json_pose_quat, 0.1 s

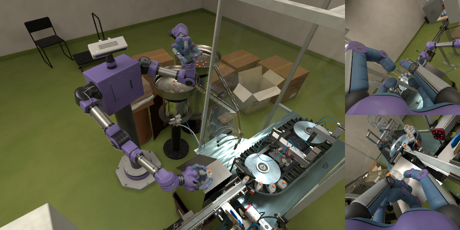R 899 -38 36, 45 81 -38, -19 -33 -93, 0, tips 0 22 148, 18 0 180, 0 -23 105, -46 0 179. L 521 181 553, 74 -65 -19, -66 -75 2, 15, tips 0 0 179, 34 0 132, 0 -34 132, -34 0 132. Camera 1121 -563 1089, -49 51 -71, 73 68 -2
{"right": {"position": [0.899, -0.038, 0.036], "rotation": [0.539, -0.803, 0.211, -0.141], "gripper": 0.000, "thumb": [0.000, 0.022, 0.148], "index": [0.018, 0.000, 0.180], "middle": [0.000, -0.023, 0.105], "ring": [-0.046, 0.000, 0.179]}, "left": {"position": [0.521, 0.181, 0.553], "rotation": [0.232, 0.725, -0.263, 0.593], "gripper": 0.015, "thumb": [0.000, 0.000, 0.179], "index": [0.034, 0.000, 0.132], "middle": [0.000, -0.034, 0.132], "ring": [-0.034, 0.000, 0.132]}}

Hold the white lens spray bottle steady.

{"right": {"thumb": [0.000, 0.026, 0.142], "index": [0.016, 0.000, 0.180], "middle": [0.000, -0.024, 0.106], "ring": [-0.045, 0.000, 0.179]}, "left": {"position": [0.522, 0.177, 0.550], "rotation": [0.234, 0.727, -0.259, 0.592], "index": [0.035, 0.000, 0.132], "middle": [0.000, -0.034, 0.133]}}
